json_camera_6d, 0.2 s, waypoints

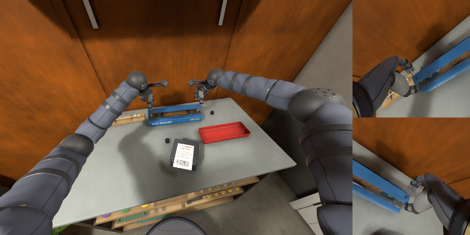R 139 -99 714, 0 73 68, -16 -67 72, 44, tips 15 18 125, 24 77 125, 6 76 125, -10 40 66, -21 39 59. L -145 -69 660, 0 73 68, 12 68 -73, 43, tips 15 -18 124, 24 -76 126, 6 -76 125, -10 -41 66, -21 -39 59. Base. Head 0 43. Camera 547, 0 -73 -68
{"right": {"position": [0.139, -0.099, 0.714], "rotation": [-0.986, 0.114, -0.118, -0.164, -0.671, 0.723], "gripper": 0.044, "thumb": [0.015, 0.018, 0.125], "index": [0.024, 0.077, 0.125], "middle": [0.006, 0.076, 0.125], "ring": [-0.010, 0.040, 0.066], "little": [-0.021, 0.039, 0.059]}, "left": {"position": [-0.145, -0.069, 0.660], "rotation": [0.993, -0.082, 0.084, 0.117, 0.677, -0.727], "gripper": 0.043, "thumb": [0.015, -0.018, 0.124], "index": [0.024, -0.076, 0.126], "middle": [0.006, -0.076, 0.125], "ring": [-0.010, -0.041, 0.066], "little": [-0.021, -0.039, 0.059]}, "base": [0.000, 0.000, 0.000], "head": [-0.001, 0.751]}

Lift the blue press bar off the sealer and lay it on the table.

{"right": {"position": [0.139, -0.099, 0.714], "rotation": [-0.986, 0.114, -0.118, -0.164, -0.671, 0.723], "gripper": 0.044, "thumb": [0.015, 0.018, 0.125], "index": [0.024, 0.077, 0.125], "middle": [0.006, 0.076, 0.125], "ring": [-0.010, 0.040, 0.066], "little": [-0.021, 0.039, 0.059]}, "left": {"position": [-0.151, -0.069, 0.674], "rotation": [0.988, -0.106, 0.108, 0.152, 0.680, -0.718], "gripper": 0.044, "thumb": [0.015, -0.018, 0.124], "index": [0.024, -0.076, 0.126], "middle": [0.006, -0.076, 0.125], "ring": [-0.010, -0.041, 0.065], "little": [-0.021, -0.039, 0.060]}, "base": [0.000, 0.000, 0.000], "head": [0.001, 0.751]}
